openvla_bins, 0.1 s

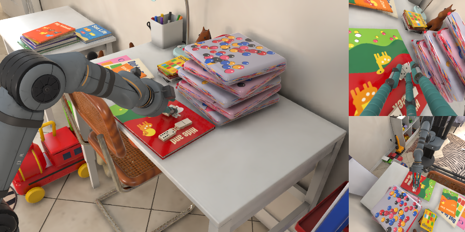R -15 -33 1046, 34 9 94, 28 -96 -1, 29. Base. Camera 653, 0 -79 -61

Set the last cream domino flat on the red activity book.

128 130 129 128 128 128 0 128 128 128
